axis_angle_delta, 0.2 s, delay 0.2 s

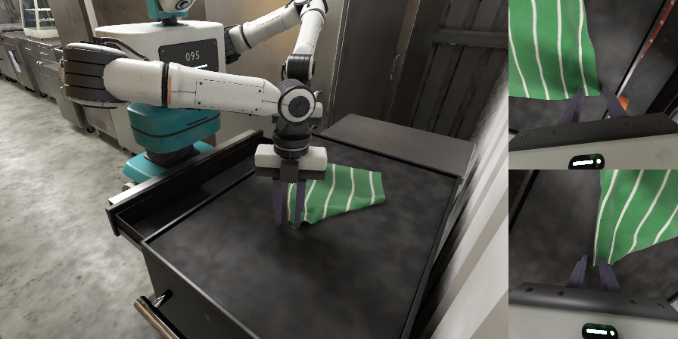R 557 -134 974, 3 1 -100, 88 48 3, 29. L 431 99 973, 1 1 -100, -87 -49 -2, 46. Base. Camera 780 -538 1382, -52 67 -53, 79 61 0

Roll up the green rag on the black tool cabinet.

right position: 0.2 0.1 -0.2; rotation: 0.33 0.90 -0.29 0.2; gripper: 2.0
left position: 0.3 0.2 -0.3; rotation: 0.58 0.79 -0.20 0.1; gripper: 3.2
